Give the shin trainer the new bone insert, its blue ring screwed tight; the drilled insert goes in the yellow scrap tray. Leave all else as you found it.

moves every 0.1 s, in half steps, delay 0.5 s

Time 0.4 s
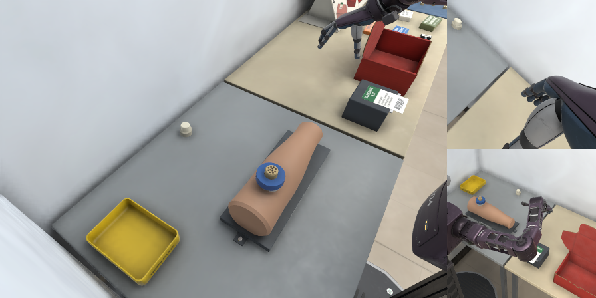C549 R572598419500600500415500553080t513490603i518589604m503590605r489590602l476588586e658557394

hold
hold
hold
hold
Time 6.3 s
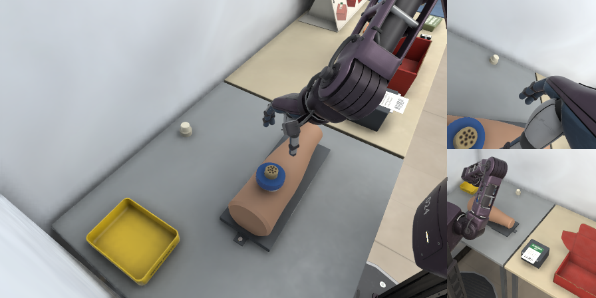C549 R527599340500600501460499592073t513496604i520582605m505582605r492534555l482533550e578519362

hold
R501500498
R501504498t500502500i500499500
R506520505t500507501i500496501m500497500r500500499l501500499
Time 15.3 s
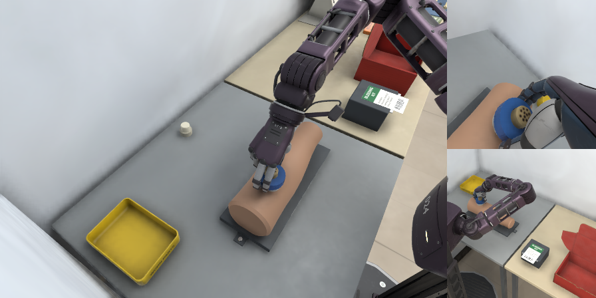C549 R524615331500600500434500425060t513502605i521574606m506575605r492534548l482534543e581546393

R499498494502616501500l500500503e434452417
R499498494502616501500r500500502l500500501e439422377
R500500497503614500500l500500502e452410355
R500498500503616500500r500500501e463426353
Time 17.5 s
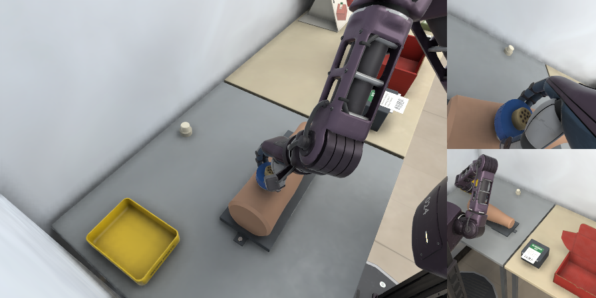C549 R524615331500600500445500584051t513507605i520570605m505571605r492533552l483533547e564525353

R503500500500390500500e553514555
R501500498499416502500t499517498r499501499l500501499
R501500498498442499500
R500500500500454497500
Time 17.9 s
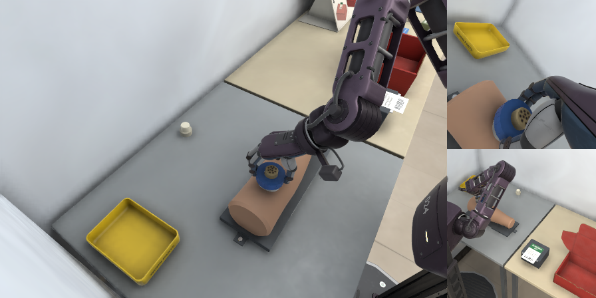C549 R524615330500600500401500515051t514507605i520570605m505570605r492533549l482533545e573532376

R500500500500458500500e502490491
R497500500499458502500m500489498r500501499l500501500
R498500499500446500500e497608587
R498500499501430498500e488648595
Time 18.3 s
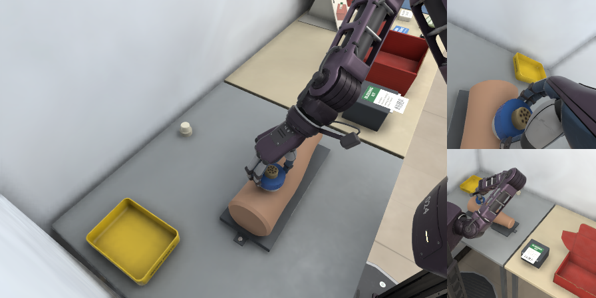C549 R524615330500600500411500455051t513507604i520571605m505571606r492535548l482534543e581532382

R500500500501424498500t499514499i499494499m500493499
R500500500500448500500t500505500i500498500m500497500e485580529
R500500500500480500500t499499500i500501500m500501500
R500500500500524500500t499497500i500503500m500503500e511476496
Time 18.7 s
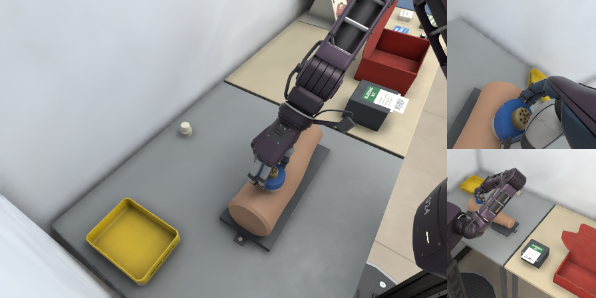C549 R524614330500600500430500428051t513506604i520570606m505570605r492535547l482535543e581539388

R500500500502556501500t499495500i500504500m500504500
R500498497502570501500i499505500m500505500r500500501l500500502e518404461
R502498497500570500500t500498500m500503500r500498505l500500503
R502498497500566497500i499502500r500499504l500499502e503448467
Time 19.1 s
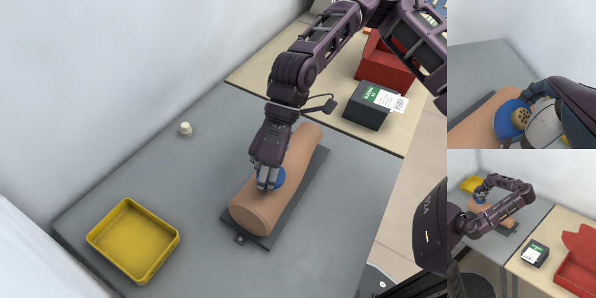C549 R524614330500600500460500408053t514506604i521571605m505572606r492536547l482535543e578558397

R502500497498566499500l501498504e494502498
R498500499500572500500i500499500r500500502e481528511
R497498500500590503500l500500502
R498498496502606501500r500500502l500500502
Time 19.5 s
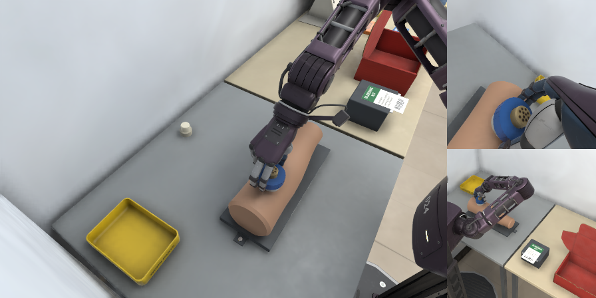C549 R523615331500600501429500429062t513501605i520576605m506576606r492535548l482535544e581546393

R498498493502616501500r500500502e434460419
R499500494500616500500e440436383
R500500497502616501500r500500502e452432367
R501498498503618500500t499505500i500495500m500495500e463438361
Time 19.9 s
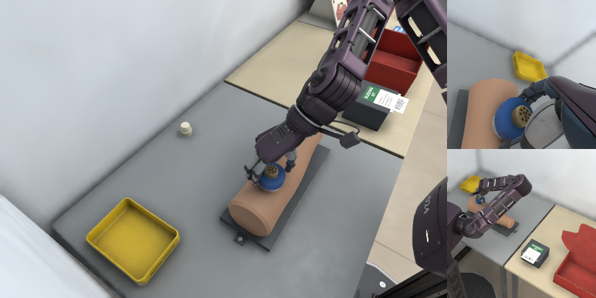C549 R524615331501600500402501481063t513501604i520577605m505577606r492534553l482533548e578542389

R501498498501616498500e473454366
R501498498501604498500t500505500i500496500m500495500
R500500497500564500500t501500500i500495500m500495500
Rt501501500i500499500m500499500
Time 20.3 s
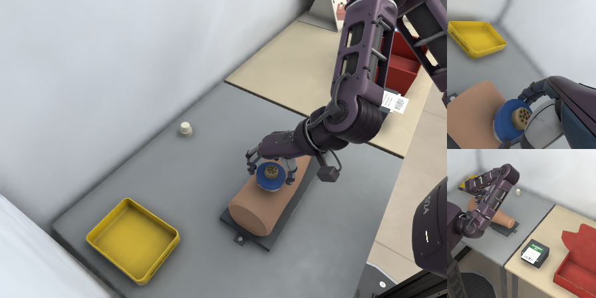C549 R523614331500600499419500559063t513501604i520576605m505577606r492534555l482533550e566532368

Rt500508500i500497500m500496499r500500499
R504500498501498498500t501516500i499495500m500494499r500500497l500500498
R502500497501496498500t501518499i499493500m499492499l501500498e502496494
R501500498500484500500e507492501
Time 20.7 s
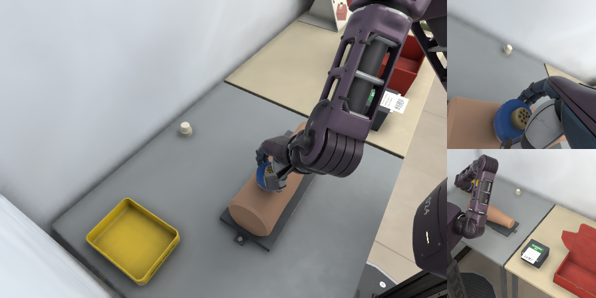C549 R523614330500600500474500596054t512505604i520572605m506573606r492534556l482533550e561527349

R500500500500446500500t500517498i499491499m499490498r500500498l501501498
R500500500500410500500r500500498l500500498e529498564
R503500500500390500500t499517498r500500498l500500498e535512594
R503500500500384500500
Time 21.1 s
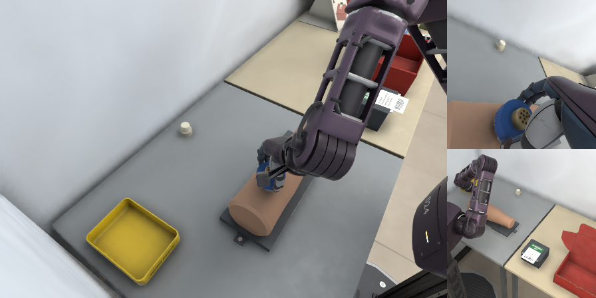C549 R523614330500600500474500597052t513507605i520571606m506572605r492534553l482533548e561527349

R501500498500382500500t498518498m501492499r500500498l500500498
R503500500500382500500
R502500501500382500500e560542601
R502500501498390499500t498517498m500491499r500501498l500501499
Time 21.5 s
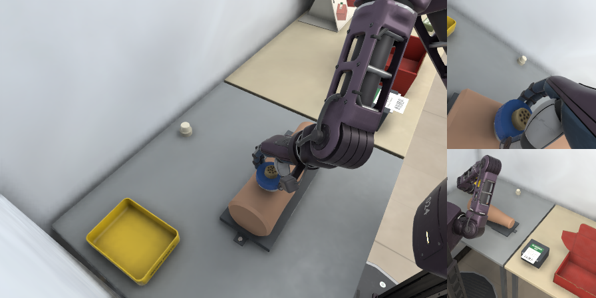C549 R523614330500600500428500570051t514507605i520570605m505571605r492534551l482533546e566527360

R500500500497412500500
R500500500499430502500e519496508
R499500502499442502500e509512515
R497500500500442500500e502556545
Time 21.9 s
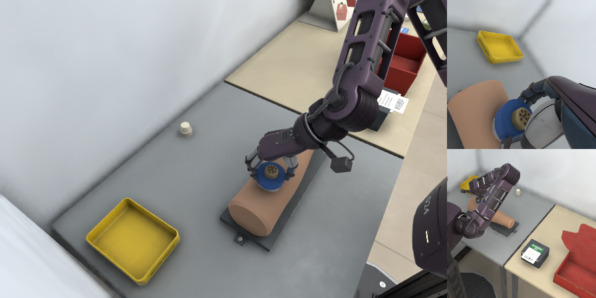C549 R524614330501600501400501493051t513507605i520571605m506572605r492534549l482533544e576533381

R497500500500434500500e492610571
R497500500500424500500e485638570
R497500500497430500500t499511499i500495500m500494499r500501499
R497500500497458500500t499503500i500499500m500499500r500500499
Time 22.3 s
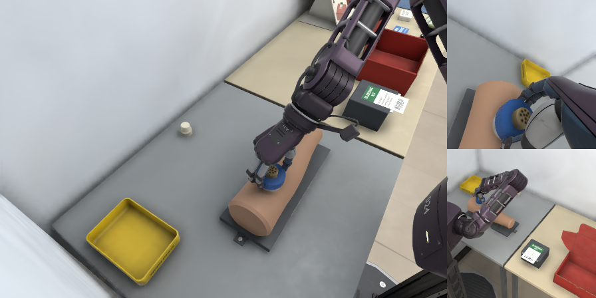C549 R524614330500600500418500442051t513508604i520571605m505572605r492535548l482534544e581535385

R498500499500496500500t499499500i500502500m500502500r500499500
R498500499501536498500t499497500i499503500m500504500r500500501e512460492
R497500500501564498500t499495500i499505500m500505500r500500501l500500501
R498498499500574500500i499505500m500503500r500499502l500498502
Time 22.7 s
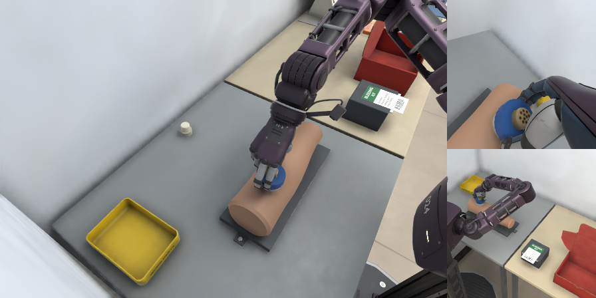C549 R524614330500600500455500411051t513507604i520571605m506572605r492535548l482534544e579557397

R502498497500574500500i500503500r500499505l500499504e509436469
R504500495500572500500t500499500r500500504e499482489
R501500498500576500500i500499500r500500503l501500502e485520503
R497498500499592502500r500500502l501499502
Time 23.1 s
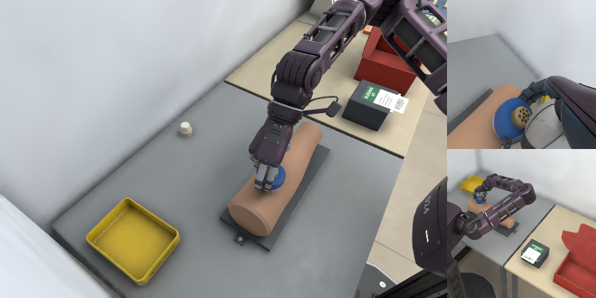C549 R524614331500600500446501416057t513505604i520574605m506575605r492535548l482534544e579556397

R497498498499606502500t500501500l500500501e446484455
R498498493502614501500r500500502l500500501e434454419
R499498494503616500500l500500501e438422382
R500500497503618500500e448414359
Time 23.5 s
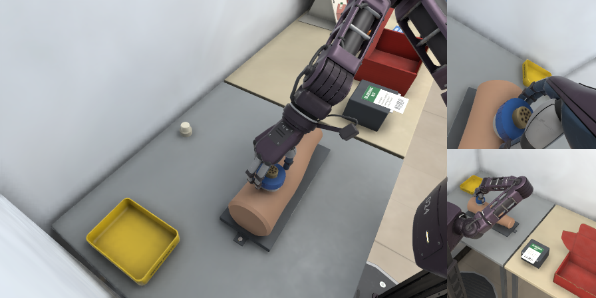C549 R524614331501600501411501454063t512501604i520578605m506577605r492534552l482533547e581544392

R500498500502618501500l500500501e462426355
R500498500503618500500e474444359
R501498498501610498500t500505500i500494500m500495500e476472389
R501500496500572500500
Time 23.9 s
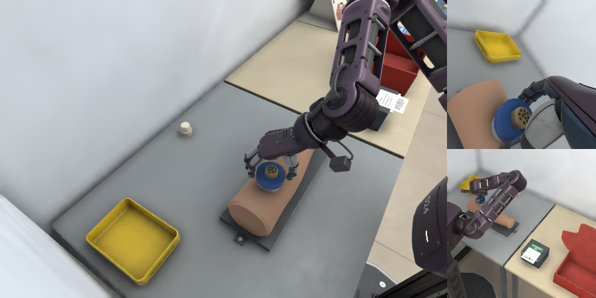C549 R524614330501600499407501536062t512502604i520577605m506577605r492534555l482533549e568538378

R501500498500530500500t500505500i500495500m500495500
R500500500t500505500i500499500m499500500
Rt501504500i500498500m500499499
Rt501511500i500495500m500495499r500500499l500501499
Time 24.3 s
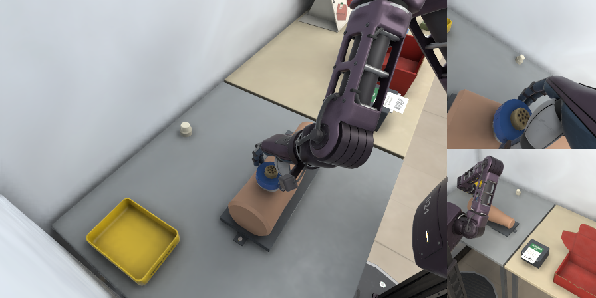C549 R524614331500600500463500593060t512503604i520575605m506576605r492534555l482533550e562527351

Rt501517499i499492500m500492499r500500497l501500498
Rt501517499i499491500l501500498
R500500500500476500500t502518498i499490500m500492499l501500498
R500500500500432500500r499500498l500500498
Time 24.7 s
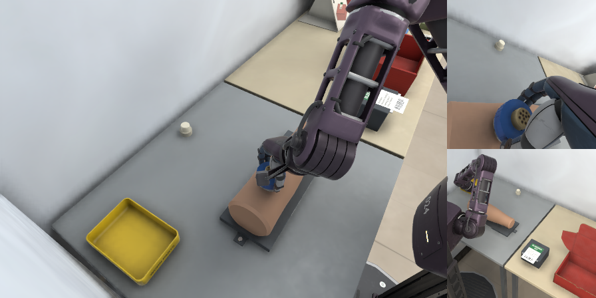C549 R524614331500600500476500597054t512506604i520572605m505573606r492534555l482533550e561527348

R500500500500396500500r499500498l500500498
R501500498500386500500t501518498r500500498l500500498e537516601
R500500500500384500500
R500500500500384500500r500501498l500501498
R501500498500384500500
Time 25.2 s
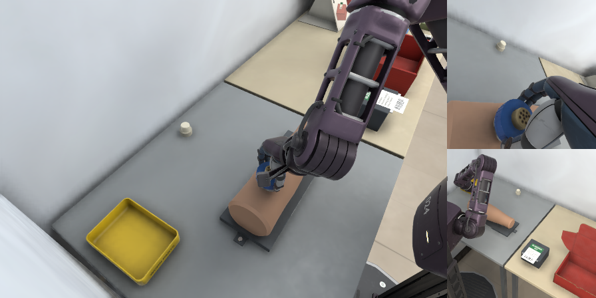C549 R524614331500600500464500593052t512507605i520571605m505571605r492534552l483533547e563526352

R501500498498384499500e559540590
R501500498498396499500t499518498r500501498l500501499
R501500498498418499500
R498500499500434500500e514500508
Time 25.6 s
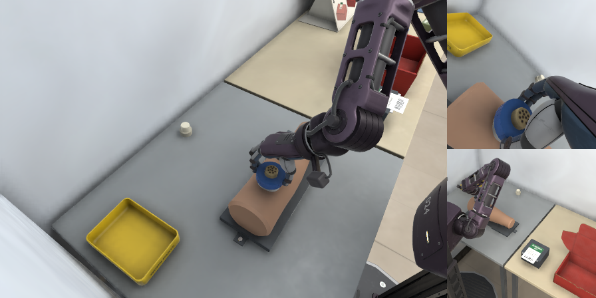C549 R524614331500600500407500537051t514507605i520571606m505571605r492534550l482533545e572530373

R498500499499440502500e505534529
R497500500499436502500e498586560
R497500498500428500500e488622567
R498500499501422498500t500516498i500491499r500501500e477628551
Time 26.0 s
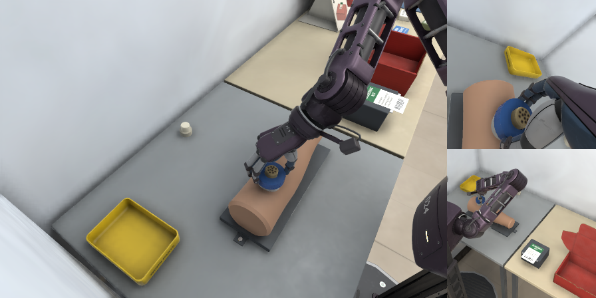C549 R524614331501600500405501469051t514508604i520572606m505572605r492535548l482534544e580535385

R498500499498442499500t500507500i500496500m500497500
R498500499498474499500t500499500i500501500m500501500r500499500
R500500497500518500500t499497500i499503500m500503500r500499500e507478495
R500500497503554500500t499496500i499504500m500504500
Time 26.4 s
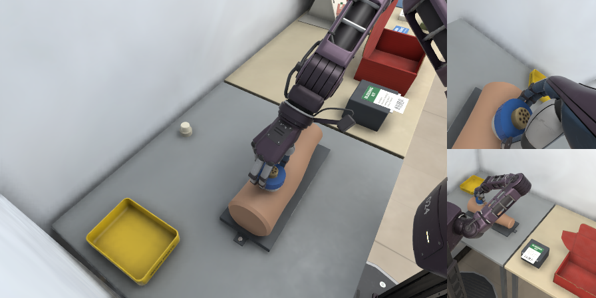C549 R524614331499600500434500425051t513508604i520571606m505572605r492535547l482535543e581549395

R501500498501574498500m500504500e520414472
R502498497500576500500t500497500i500501500m500502500r500500501l500500501e513422467
R504498495500574500500r500500503e504466482
R501500496500576500500i500501500r500499503l500498504e487512500
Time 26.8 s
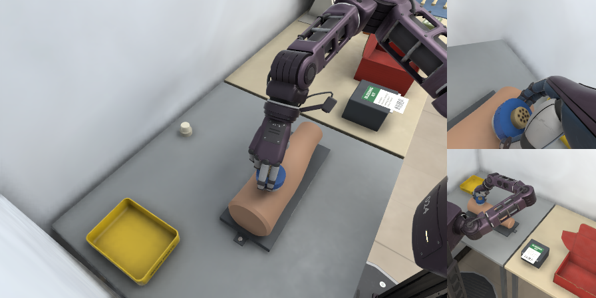C549 R524614331500600500461500408053t514507605i520572606m506572605r492536547l482535543e578560398

R498500499499588502500i500501500r500499506l500499503
R496498499499604502500
R498498496502614501500l500500501e435466433
R499498494502616501500r500500502l500500501e435432395
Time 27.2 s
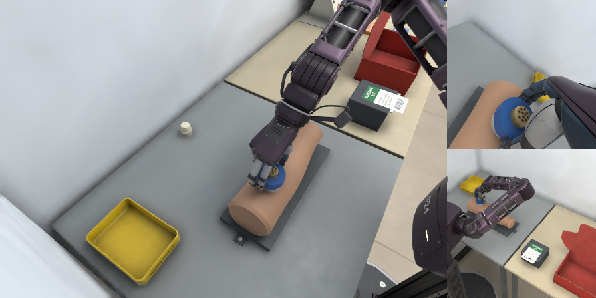C549 R524614331501600501421501439061t513502605i520576606m506576605r492535548l482535544e581545392

R500498497502616501500e449410362
R500498500503618500500t500502500i500499500m500498500l501499503e461412349
R500498500501618498500t500505500i500496500m500495500e470434351
R501498498501616498500e473466379
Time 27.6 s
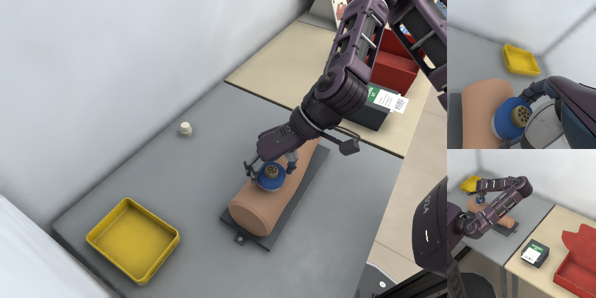C549 R524614331501600499400501501062t513502605i520577606m506576605r492534554l481534547e572544386

R500500497500584500500t500505500i500496500m500495500
R500500497500542500500t500499500i500496500m500495500
Rt500499500m499500500
Rt501505500i500500499m500499500
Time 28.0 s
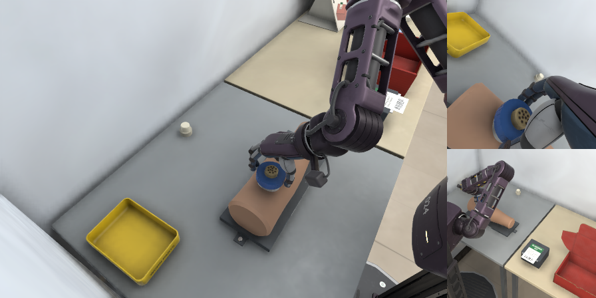C549 R524614331500600500433500574061t513502605i520576606m506575605r492534555l482533549e563528358

R502500497501498498500t501514500i500498500m500496499r500500498l500501498
R501500498501494498500t502519499i499495500m500492499l501500498
R500500500500466500500i499493500r500500497l501500498e515488507
R500500500500426500500t501517498i499491499m500490498l501500498
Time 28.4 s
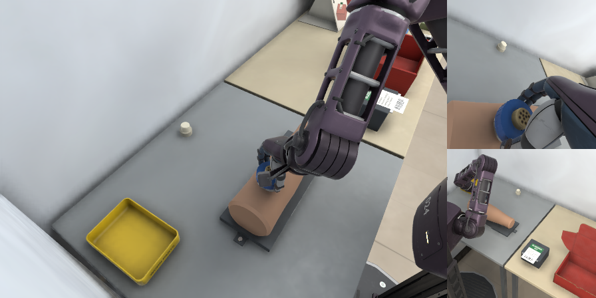C549 R523614331499600500475500597055t512504604i520571606m506572605r492534555l482532550e561527349

R500500500500398500500r500500498l500500498e534500576
R500500500500386500500t500518498i500492500r500500498l500500498
R500500500499382502500i500493500r500500498l500500498
R501500498500384500500
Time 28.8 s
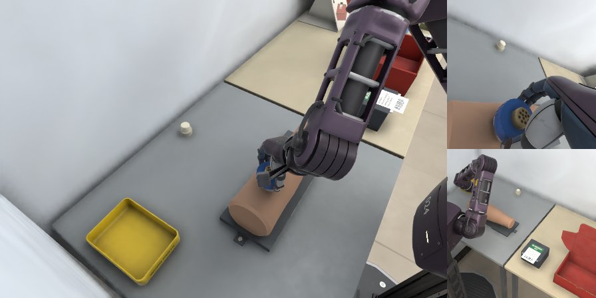C549 R524614330500600500471500596052t513507605i520572605m505572605r492534554l483533549e562526350

R501500498500382500500m500492499r500500498l500500498
R501500498498386499500
R501500498500404500500
R500500497500432500500t499517498i499492500r499501499l500501499
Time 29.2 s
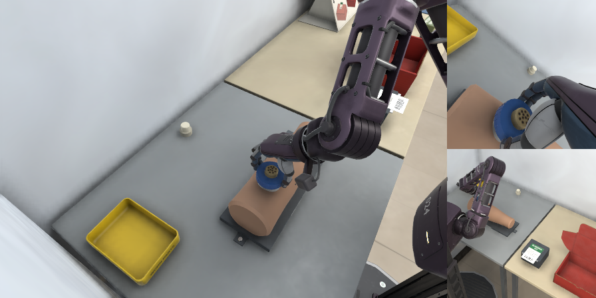C549 R524614331500600500415500553051t513507605i520571605m505571605r492534551l483533546e570528367

R500500497498448499500
R498500499498454499500
R496500499499456502500
R497500498500446503500r500501499l500501499e497602584
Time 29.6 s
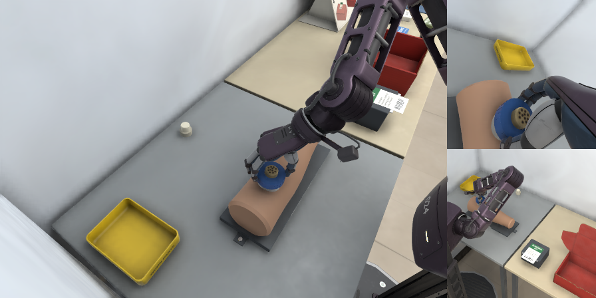C549 R524614331501600500403501474051t513508605i520572605m505572605r492533549l482533544e580533382

R498500499502428501500e488650598
R499500502500420500500t500515499i500495500m500494499
R500500500498444499500t500505500i500498500m500498500l500500501
R501500498500478500500t499499500i499500500m500501500r500499501l500499501
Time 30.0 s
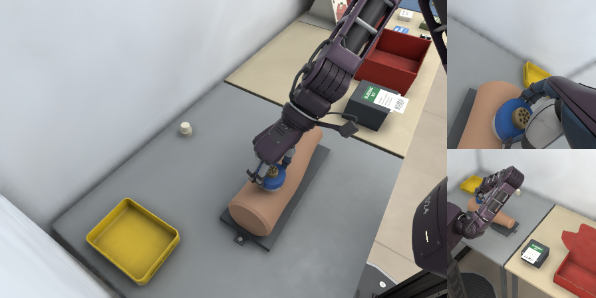C549 R524614330501600500420501440051t512507604i520571605m505571605r491534548l482534543e581532383

Rt499497500i500503500m500503500
R500500500t499495500i500504500m500505500
Ri500504500
Rt500498500r500500502l500500501
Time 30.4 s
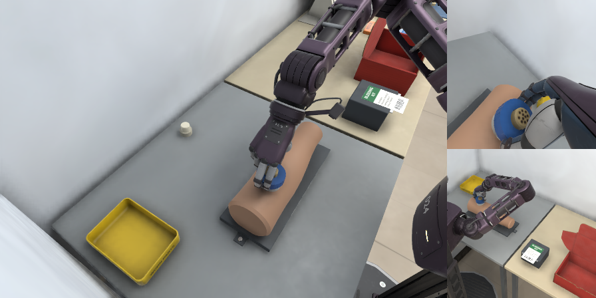C549 R524614331500600500457500410052t513507604i520571606m505571605r492535547l482535543e579556396

Rl500500503
R500500497500514500500r500501504
R500500497500542500500r500500503l501499504e516450487
R500498497502566501500r500500503l501499503
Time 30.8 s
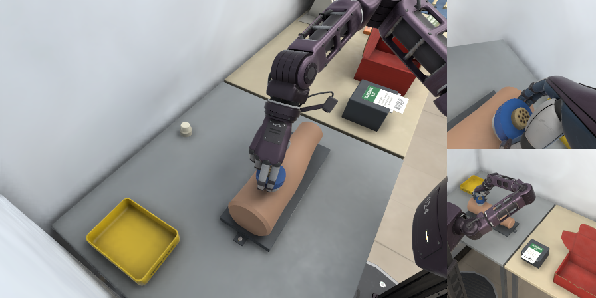C549 R524614331500600500461500408060t512503604i520575606m505575605r492534548l482534544e579556396

R501498498502572501500
R502498497500566500500r500500502l500500502e508414445
R502498497500562497500e500464474
R501500498498560499500e493512505
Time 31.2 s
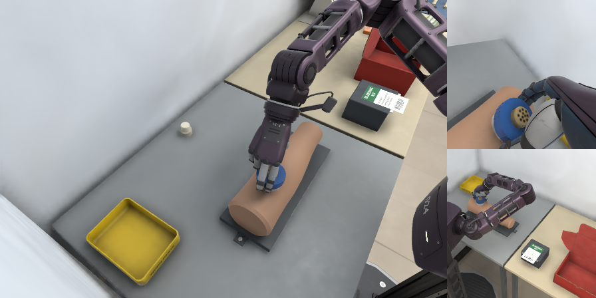C549 R523614331500600500454500411062t512501604i520576606m505576605r492535552l481534546e580552396

R498500499499574502500e480526509
R498500499500594500500
R498498496502610501500
R499498494502616501500e436464413
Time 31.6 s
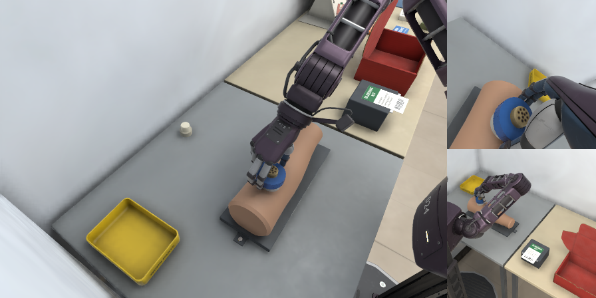C549 R524614331500600501418500442062t512501604i520577606m505577605r492534554l482533549e581536387

R498498496502616501500e442440380
R500498497501616498500e451444372
R501500498501618498500t500505500i500496500m500495500e462454370
R501502498501618498500e470468377
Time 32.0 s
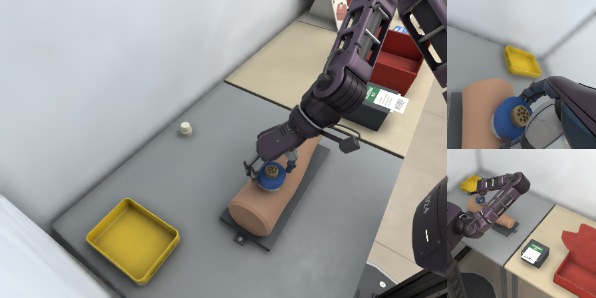C549 R524614331501600500401501487062t512501604i520577606m505577605r492534555l482533550e577539386

R501500498503594500500t500505500i500496500m500495500
R501498496500550500500t501500500i500496500m500495500
R500500500500516500500t501499500i500496500m500495500
R500500500500500500500i500496500m500499500
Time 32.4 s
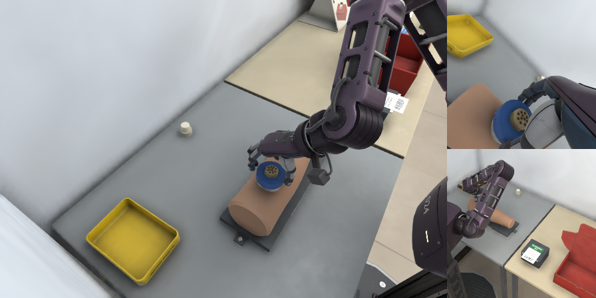C549 R524614331500600499430501571062t512502604i520576606m505576605r492534555l482533550e564528359

R501500498500474500500t501507501i500499500m500499500e512490502
R501500496500432500500t501514500i500498500m500497499r500500499l500500498
R502498497501398498500t500520499i500494500m500493499r500500498l501500498e532500572
R501500498500386500500i500493499m500492498e533524613
